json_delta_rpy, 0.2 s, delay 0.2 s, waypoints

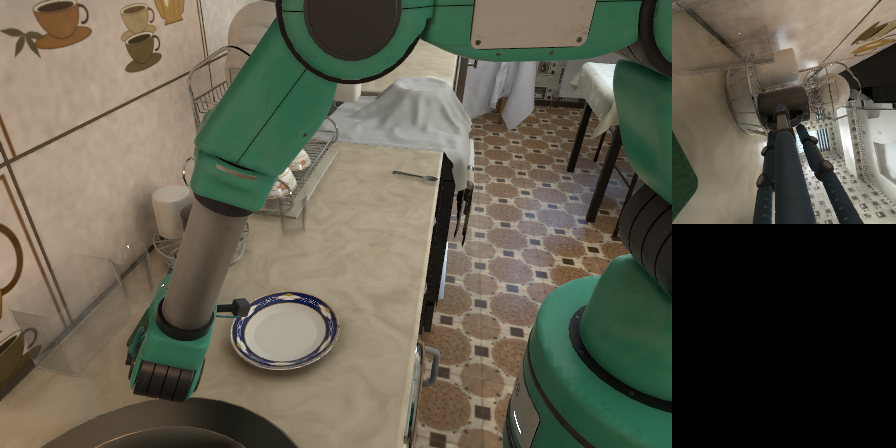R 752 -123 94, 34 -94 -4, 49 13 86, 40. Camera 326 521 607, 21 -82 -53, -97 -24 0

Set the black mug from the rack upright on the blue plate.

{"arm": {"position": {"x": 7.5, "y": -19.7, "z": -0.8}, "rotation": {"roll": 0.1, "pitch": 0.0, "yaw": 0.7}}}
